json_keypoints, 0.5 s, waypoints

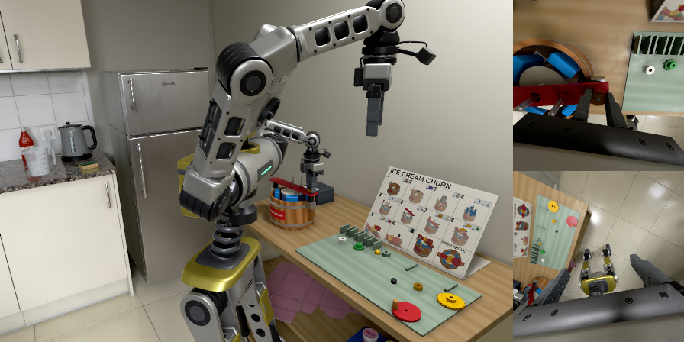R 391 -100 575, 0 0 -100, 0 -100 0, 110. L 118 510 188, 0 0 -100, 68 -73 0, 25. Base. Camera 442 -870 712, -36 88 -30, 93 37 -2
{"right": {"points": [390.9, -100.5, 695.4, 391.0, -35.5, 575.4, 390.9, -165.5, 575.4]}, "left": {"points": [117.7, 509.8, 307.8, 133.3, 493.1, 187.8, 102.4, 526.4, 187.8]}, "base": [0.0, 0.0, 0.000]}

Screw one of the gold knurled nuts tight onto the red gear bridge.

{"right": {"points": [391.4, -100.6, 695.2, 391.5, -35.6, 575.2, 391.4, -165.6, 575.1]}, "left": {"points": [118.8, 510.3, 307.8, 113.1, 491.3, 187.8, 124.4, 529.1, 187.8]}}
